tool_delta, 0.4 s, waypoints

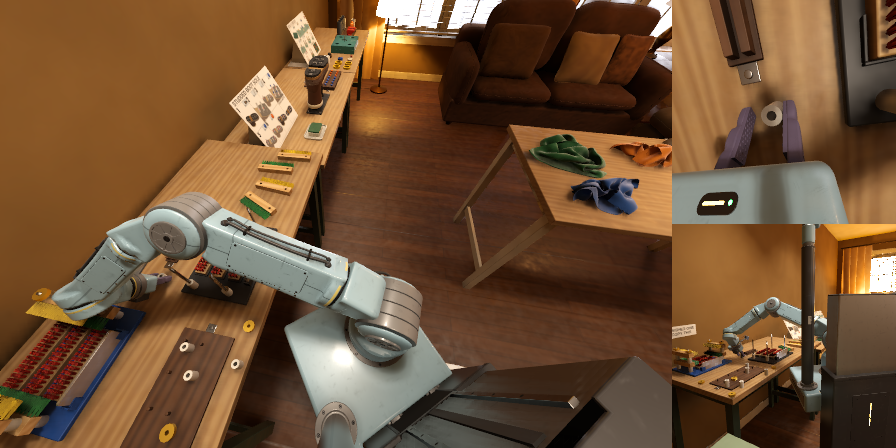R -515 644 262, 10 84 54, 98 1 -19, 34. Camera 1466, 0 81 59, 100 0 0

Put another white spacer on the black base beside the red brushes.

R500500500500500500466
